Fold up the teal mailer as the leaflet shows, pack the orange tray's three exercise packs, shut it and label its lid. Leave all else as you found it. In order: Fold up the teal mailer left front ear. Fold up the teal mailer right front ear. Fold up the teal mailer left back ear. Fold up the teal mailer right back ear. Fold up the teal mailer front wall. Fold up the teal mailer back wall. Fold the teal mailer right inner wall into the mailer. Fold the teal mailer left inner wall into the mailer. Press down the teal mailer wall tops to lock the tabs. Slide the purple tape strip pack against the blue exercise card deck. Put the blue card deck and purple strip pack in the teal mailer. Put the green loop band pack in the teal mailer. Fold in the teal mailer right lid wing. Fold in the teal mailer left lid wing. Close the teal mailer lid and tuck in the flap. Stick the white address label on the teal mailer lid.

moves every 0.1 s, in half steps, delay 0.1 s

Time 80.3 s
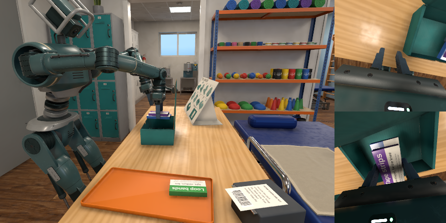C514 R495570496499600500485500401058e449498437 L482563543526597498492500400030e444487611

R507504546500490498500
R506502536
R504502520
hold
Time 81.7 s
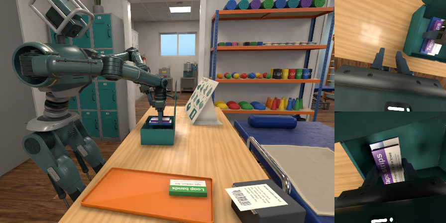C514 R496583504500600500492500400058e450507448 L482563543526597498492500400030e444487611

R500548500
R500536500500502500516
R500518500
R500506500500500500500
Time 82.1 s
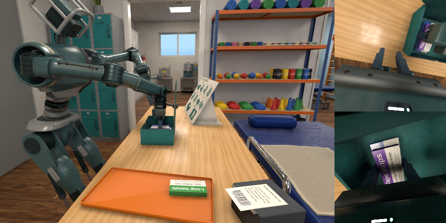C514 R496594504500600500492500400060e450513450 L482563543526597498492500400030e444487611

R500500500
hold
hold
R500456500
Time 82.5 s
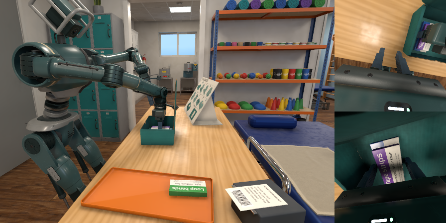C514 R496595504500600500492500400074e450514451 L482563543526597498492500400030e444487611

R500414500
R500388498
R497392490
R494410460e495440448
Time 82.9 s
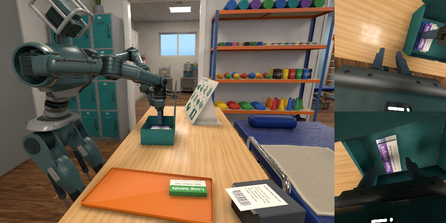C514 R496577504500600500492500400074e450506447 L482563543526597498492500400030e444487611

R486436425e490446425
R481470397e482466403
R480494384
R479508378500500498500
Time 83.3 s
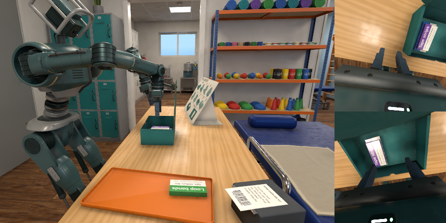C514 R493566488500600500491500400074e448495433 L482563543526597498492500400030e444487611

R481508377499500494500
R485506377499502492500
R491504374497504490500
R495502374497504488500
